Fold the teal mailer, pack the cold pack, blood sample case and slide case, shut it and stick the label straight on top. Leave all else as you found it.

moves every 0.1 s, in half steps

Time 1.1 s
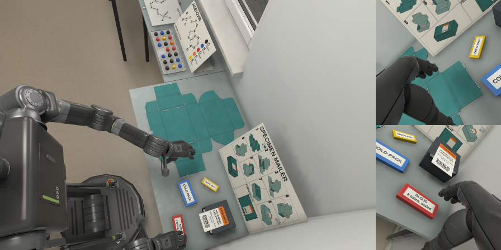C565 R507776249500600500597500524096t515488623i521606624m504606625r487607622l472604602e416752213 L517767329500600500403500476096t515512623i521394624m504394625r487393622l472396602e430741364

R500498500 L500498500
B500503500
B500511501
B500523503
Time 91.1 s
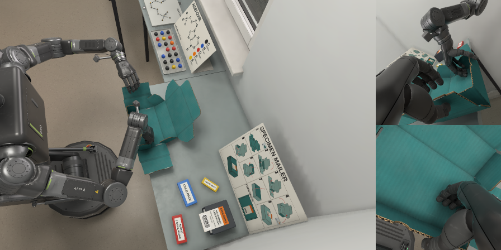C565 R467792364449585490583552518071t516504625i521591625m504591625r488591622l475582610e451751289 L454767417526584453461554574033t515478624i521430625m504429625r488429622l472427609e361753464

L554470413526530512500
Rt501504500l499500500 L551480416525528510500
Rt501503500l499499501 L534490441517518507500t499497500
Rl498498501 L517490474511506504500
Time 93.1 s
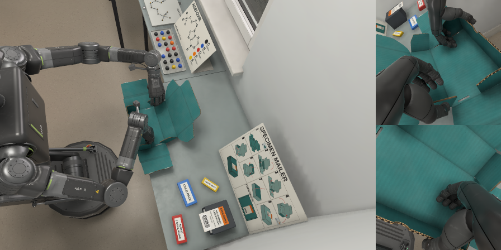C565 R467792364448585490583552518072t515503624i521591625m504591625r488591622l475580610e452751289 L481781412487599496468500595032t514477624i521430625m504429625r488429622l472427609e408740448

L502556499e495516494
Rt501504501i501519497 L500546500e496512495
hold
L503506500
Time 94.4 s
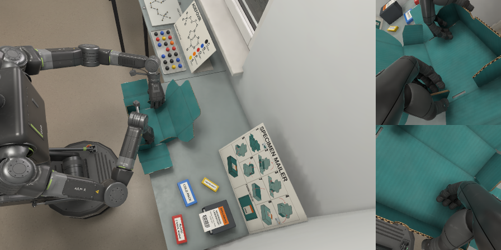C565 R467792364448585490583553518073t515502625i521591625m504591625r488591622l475579610e452751289 L481789412488599496468500595015t515469624i521438625m504440625r488443622l473439609e407742447

Rl499502499 Lt500496500i500504500m500505500r500506500l500505500
Lt500496500i500505500m500505500l500506500
Lt500496500i500505500m500505500l500505500
Rl499501500 Lt500495500i500505500m500505500
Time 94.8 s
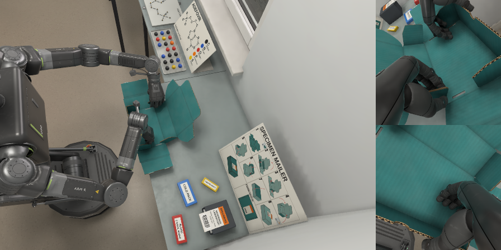C565 R467792364448585490583552518073t515503625i521591625m504591625r488591622l475580610e452751289 L481789412488599496468500595005t515465624i521444625m504446626r488448622l472446609e407742447

Lt500495500i500505500
Rl499500500 Lt500497499i500501499m500501499r500503499l500503500
Lt501490496i499504498m500503498r500504499
Rl499499500 Lt502483493i499507496m500505497
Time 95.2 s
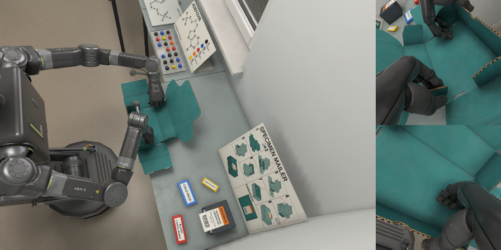C565 R467792364448585490583552518073t515503625i521591625m504591625r488591622l475580610e452751289 L481789412488599496468500595001t515463625i521447625m504448626r487449622l472449610e407742447

Rt501504500i501519497 L499502498503500492500t502481493i499508497r501504498
Rl499499501 L490504498507498478500i500508497m501506497r501505498l501502499
L482506495512498465500
L478506496513498460500r501504498
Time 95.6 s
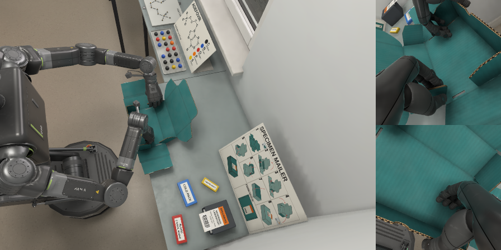C565 R467792364449585491583552518072t515503624i521590626m504591625r488591622l475580610e452751289 L480790411501600500468500595000t515461624i521448625m504449625r487449622l472450609e400745451

L479508494513500460500m500506497r501505498
Ri501520495 L479510494513500460500
Rl499500500 L481512493513500460500
L481512493513498460500
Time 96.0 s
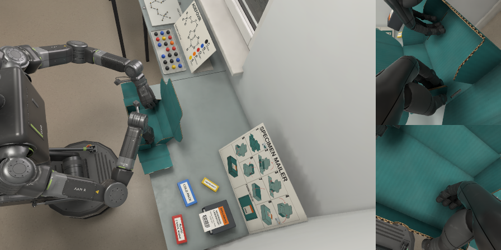C565 R468792364449585491583552518072t515503624i521590626m504591625r488591622l475579610e452751289 L477791410524597509468500595000t515461624i522448625m504449625r487450622l472450609e388750457

Rl499501500 L482514495513498457500
L482516495513500457500
Ri501521495l499501499 L482516495513500460500
Rl499501499 L485518495513500460500
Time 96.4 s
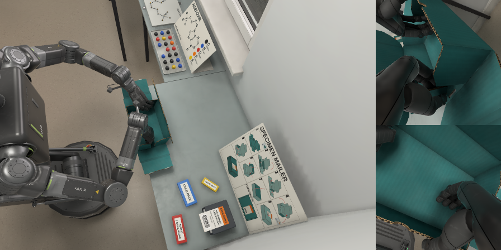C565 R467792364449585490583552518072t515503624i521590626m504591625r488591622l475580610e452751289 L474794409553583518468500595000t515462624i522448625m504449625r487450622l472450609e375754460

L488516495512498463500
L490516495511500467500
Ri502520495 L493512495506500476500
Rt501503501 L496510498
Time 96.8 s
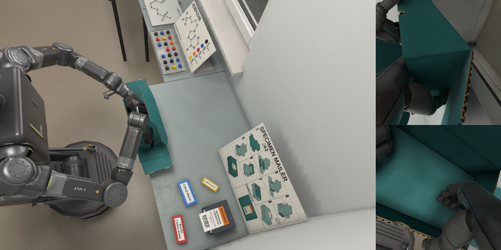C565 R467792364449585490583552518072t515503624i521591625m504591625r488591622l475581609e451751289 L473796409570568523468500595000t515461624i522448625m504449625r487450622l472450609e366759459

Rt501502501i502520496l499500501 L499508498
Rl499499501 Lt501482493r501506497
hold
Rl499498500
hold
R498518494t501503500i501522495m500502500r500502500l499500500
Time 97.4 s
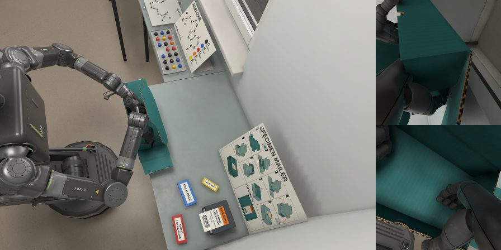C565 R467792364448585490583553518074t515502625i521591625m504591625r488591622l475580610e452751289 L473796409570568523468500595000t515462624i522448625m504449625r487450622l472450609e366759459

R491506492l499501500
R484492488t501502500i501523495m500502500r500502500l499502500
R483476483503500500500t501500500
R490458482510500494500t500498500l499501500e501490465
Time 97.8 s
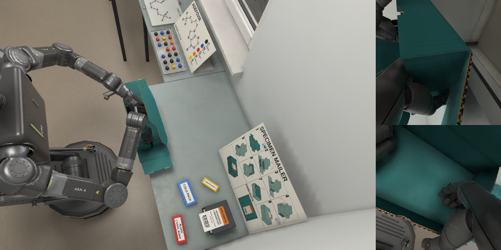C565 R465790363448585490583553518082t516504625i522609622m504593625r488593622l475582610e451751287 L473796409570568523469500595000t515461624i522448625m504449625r487450622l472450609e366759459

R497440481522498486500t499497500i499495501l499501500e501486449
R503428482530496479500t499499500i499487504m500499500r500499500l499506499
R504434486528494478500i499483504l497510498
R503444492523494477500t500503500i500487502m500496500r500496500l497507499
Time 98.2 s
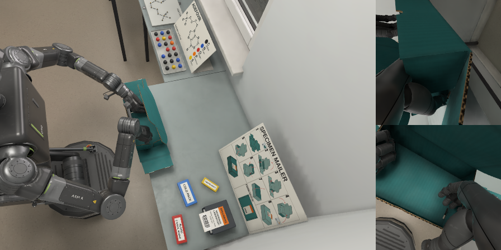C565 R466778360459591504588539528079t515502625i521600624m504592625r488593622l474588609e451749277 L473796408570568523469500595000t515461624i522448625m504449625r487451622l472450609e366759459

R501460502513494478500t500503500i500491501l498503500
R498472510506494479500t500504500i500493500m500495500r500496500l499497501
R498480515500494479500t500504500i500493500m500496500r500496500
R498482515500494479500t500504500i500494500m500495500r500495500l500495500
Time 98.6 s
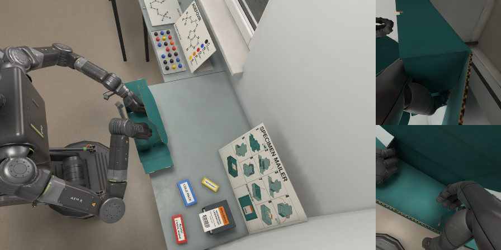C565 R466772362472596508591524534067t515506625i521589625m504587625r488588622l472588609e452748275 L473796409570568523468500595000t515461624i522448625m504449625r487451622l472450609e366759458

R499480514500494479500t500504500i500494500m500495500r500495500l500497500
R499480514500494479500t500504500i500494500m500495500r500495500l500495500
R498480515500494479500t500504500i500494500m500495500r500495500
R498480515500494479500t500504500i500494500m500495500r500495500l500495500
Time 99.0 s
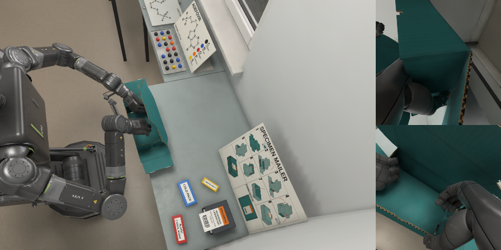C565 R467769365486599507592510537055t515510624i521581625m504581625r488581622l472583609e453747278 L473796409570568523468500595000t515461624i522448625m504449625r487451622l472450609e366759458

R499480514500494479500t500504500i500495500m500495500r500495500l500496500 Lt500482493i499507497r502506497
R499482514500494479500t500504500i500495500m500495500r500495500l500495500
R498482513500494479500t500504500i500496500m500496500r500495500l500496500
R498480513500494479500t500506500i500496500m500495500r500495500l500495500
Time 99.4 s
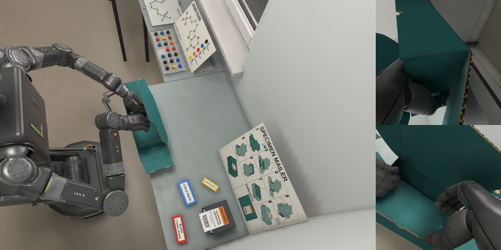C565 R467766367499600507591498541046t515514624i521575625m504575625r488576622l473578609e454746280 L473796409570568523468500595000t515461624i521448625m504449625r488451622l472450609e366759458

R498480513500494479500i500496500m500495500r500496500l500496500
R499482517502494477500t500505500i500496500m500496500r500496500l500496500
R509482529507492475500t500505500
R522482547512492471500t500502500i500501500m500501500e507494518
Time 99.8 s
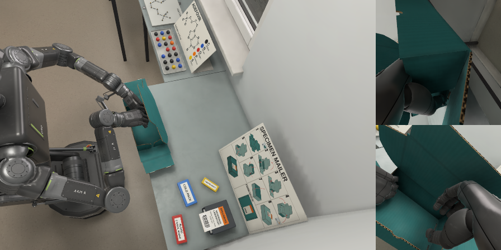C565 R468761371516598509588482545034t515521625i521570625m504570625r488570622l473572609e455745283 L473796409570568523468500595000t515461624i521448625m504449625r488451622l472451609e366759458

R533480562516490467500t500508499i500497500m500498500
R542478570516490467500t500502500i500499500m500499500
R561474558508492485500t500507499i500497500m500498500
R578470544498496504500t500498500i500501500m500501500
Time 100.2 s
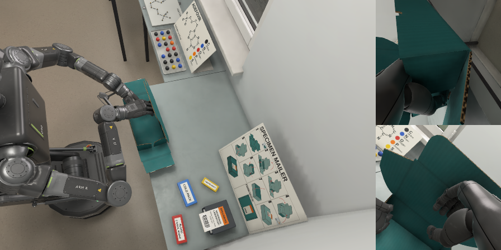C565 R477757384532593519580463548027t515526624i521569625m504568625r488570622l473572609e456743288 L473796409570568523468500595000t515461624i521448625m504449625r488451622l472451609e366759459

R590474533490500516500t500498500e526452536
R590486530487500522500
R587498527487500525500
R579506527488500523500
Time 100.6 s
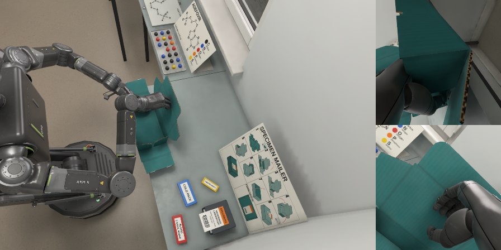C565 R494755390519598511584478550029t515525624i521570625m504568625r488570622l473572609e461735296 L473796409570567523468500595000t515461624i521448625m504449625r488451622l472451609e366759458

R567516522490500519500
R555518518493500514500m500502501
R532514509495500507500
R506502500
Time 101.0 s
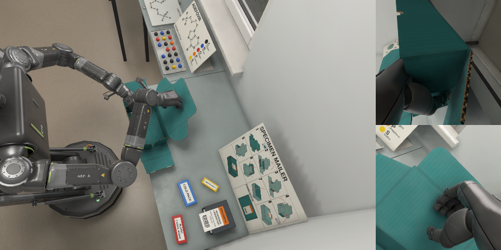C565 R505758394508600505585490551030t515524624i521570625m504569625r488570622l473572609e462731304 L473796409570567523468500595000t515461624i521448625m504449625r488451622l472450609e366759458

R460482482502496496500
R425470462505492493500m500502500e501508443
R413470449503488495500e502506432
R426482445498484501500m500501500
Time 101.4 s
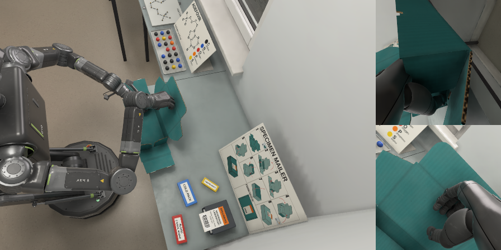C565 R494754389512599508582486555030t515524624i521570625m504570625r488570622l473572609e462732295 L473796409570567523468500595000t515461624i521448625m504449625r488451622l472450609e366759458

R446492444495480507500
R460496445495476507500m500499500 Lt501483493l499500500
R466496442495472507500
R468498445495474507500
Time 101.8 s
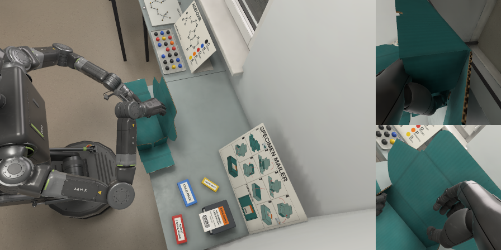C565 R485753378507600506573490567030t515524624i521570625m504570625r488570622l473572609e461733283 L473796409570568523468500595000t515461624i521448625m504449625r488451622l472450609e366759458

R478496463497482505500
hold
R497498497
hold
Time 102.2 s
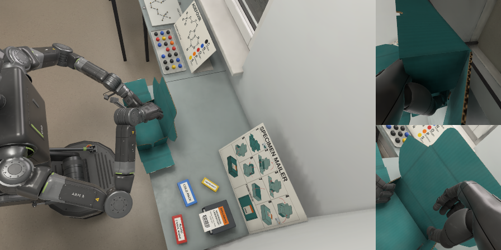C565 R482753373505600505568493573030t515524624i521570625m504570625r488570622l473572609e460732278 L473796409570568523468500595000t515461624i521448625m504449625r488451622l471450609e366759458

hold
hold
Ll501501500
R497498497
hold
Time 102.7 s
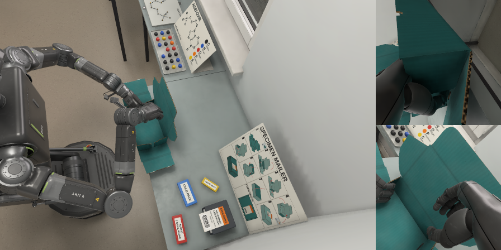C565 R482753373505600505568493573030t515524624i521570625m504570625r488570622l473572609e460732278 L473796409570568523468500595000t515461624i521448625m504449625r488451622l472451609e366759458

hold
hold
R504504480500484494500t500501500i500499500m500499500l500499500
R507512462501470489500t500504500r500499500
R511518448502460487500t500501500m500499500
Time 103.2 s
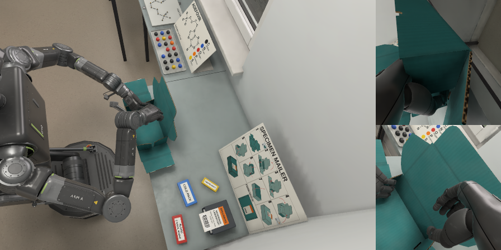C565 R483754370508600506561491579028t515525624i521569625m504569625r488570622l473571609e459732273 L473796409570568523468500595000t515461624i521448625m504449625r488451622l472451609e366759458

R511518448502458487500t500504500i500499500m500498500r500499500l500499500
R512516447502458487500t501509498i500495499m500496499
R509518450502460487500t500499500i500501500m500499500r500499500l500498500
R512518450501460489500t500497500i500500501l500499500
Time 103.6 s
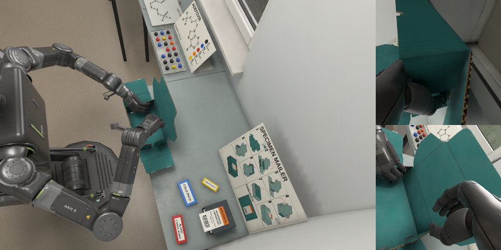C565 R485757361513599510538486591019t516531623i521566625m504566625r488569622l473571609e454732259 L473796408570568523468500595000t515461624i521448625m504449625r488451622l472451609e366759458

R512520450499460487500t499496501i500500501m500500501r500499500l500499500
R512518450501460486500t500502500i500499500m500499500
R509518450502458487500t500500501i500498500r500499500l500499500
R512518450502458487500
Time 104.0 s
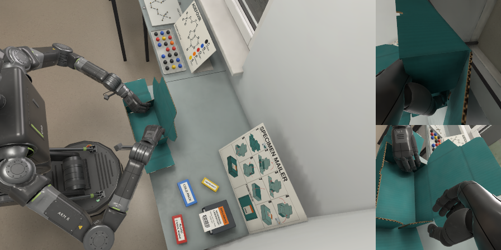C565 R488761350519597515507483598022t515529624i521567625m504566625r488567622l473569609e449731249 L473796408570568523468500595000t515461624i521448625m504449625r488451622l472451609e366759458

R512518450502460487500t500499500i500499500r500498500l500498500
R512520450501460486500i500499500
R515518444502460487500t500503500i500498500m500498500r500497500l500498500
R528516425512462492500t500506499i500497499m500499500l500498500
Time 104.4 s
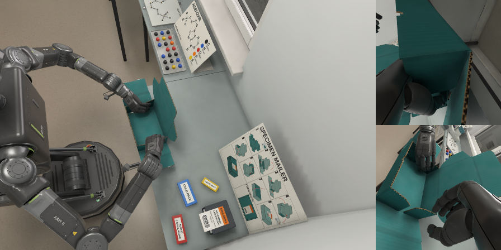C565 R491765340522595523479482596022t515528624i521565626m504566625r488565622l473567609e445731244 L473796408570568523468500595000t515461624i521448625m504449625r488451622l472451609e366759458

R542516405523468499500t500501500i500497500m500498500r500498500
R548522400531472502500t500504499i500497500l500498500
R545532405532474504500t501511497i500494499m500497499e491524505
R538550422535476507500t500501500i500499500m500499500e505532527
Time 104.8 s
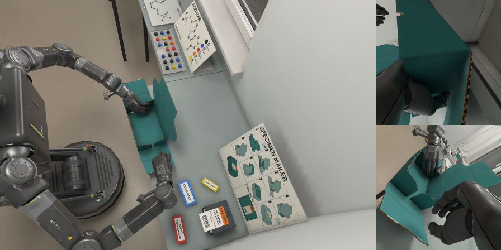C565 R499770322515589544461465585012t516535623i521561625m504563625r488563622l473565609e440734241 L473796408570568523468500595000t515461624i521448625m504449625r488451622l472451609e366759458

R530566437535478509500t500506498i500496498m500497499e517540547
R515576466529484509500t499494502i500503501m500500501
R505574490522488507500 Li499506498m501506497
R500574506518492508500
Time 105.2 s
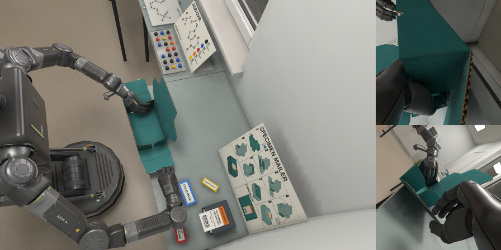C565 R503783314504578563455446571012t515534624i521561625m504562625r488563622l473565609e443743251 L473796408570568523468500595000t515461624i521447625m504449625r488451622l472451609e366759459

R499570508515492508500
R498544507510496505500t500499500
R498516504
hold
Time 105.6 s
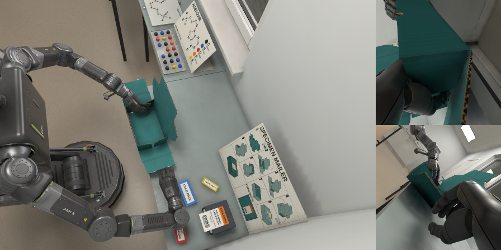C565 R503792315500572569455438564015t515532624i521562626m504563626r488563622l473565609e447747261 L473796408570568523468500595000t515461624i521447625m504449625r488451622l472451609e366759459

hold
hold
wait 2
R498498504
hold
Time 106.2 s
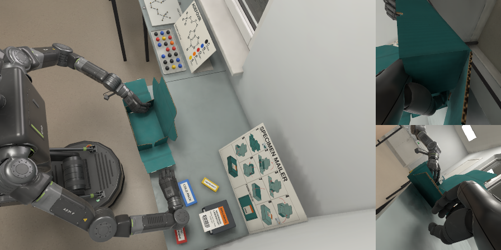C565 R503792315500573568455439565015t515532624i521562626m504563626r488563622l473565609e447747261 L473796408570568523468500595000t515461624i521447625m504449625r488451622l472451609e366759459

hold
hold
R501508504503498500500t500502500i500497500m500497500r500497500l500497500
R501518510504496502500t501505499i500497499m500498499r500496500l500496500
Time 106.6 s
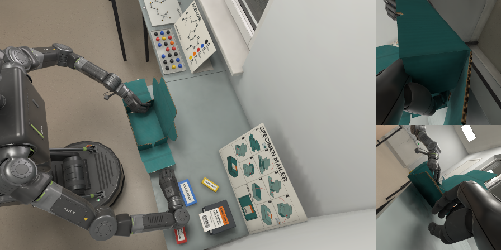C565 R503793316499572569454438564013t515533624i521560626m504561626r488562622l473563609e447747262 L473796408570568523468500595000t515461624i521447625m504449625r488451622l472451609e366759458

R494520527504496502500t502516495i500491497m500495498
R486512539t500499500i500501500m500501500r500501500l500501500
R486492542m500501501
R486472536496500498500t499489503i500508502m500505501r500504500l500504500
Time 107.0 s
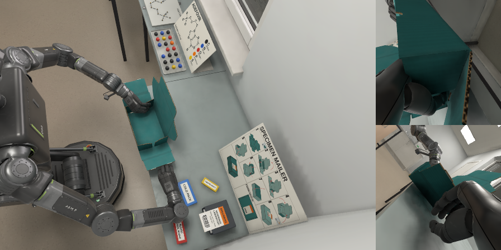C565 R501795323497571570454437563010t515534624i521560625m504561625r488561622l473563609e447749265 L473796408570568523468500595000t515461624i521447625m504449625r488452622l472451609e366759458

R486452536t500494501i500505500r500503500l499504500e483494459
R483442541496502498500l499502500e484490458
R479438552t500495500i500504500m500504500r500504500l500504500e488490468
R476436566t500498500i500502500m500502500r500502500l500502500e490494479
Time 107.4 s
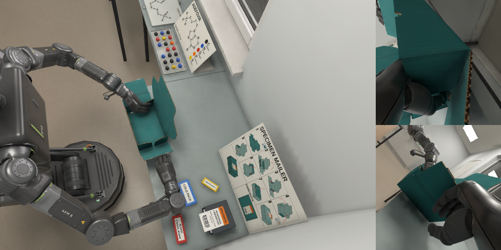C565 R498784331499573568454439565021t515529624i521565625m504565625r488566622l473568609e444748258 L473796408570568523468500595000t515461623i521447625m504449625r488452621l472451609e366759459

R470444579496502498500t500495500i500505500m500506500r500505500l500505500e497494487
R469454583490504495500t500496500m500506500 Lt501484494i500508497r500503498
R470466582479508491500m500506500
R471476576470510487500
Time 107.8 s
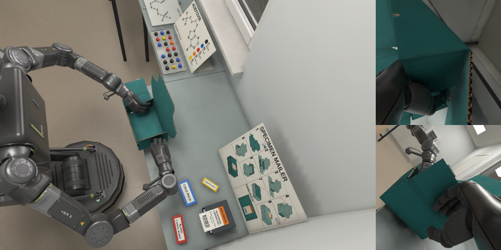C565 R492776347504580560454448572030t515525624i521569625m504570625r488569622l472571609e444746256 L473796409570568523468500595000t516461624i521447625m505450625r488453621l472451609e366759459

R476484564466512485500
R481492551464514486500
R486500544463514485500
R486510542463514485500
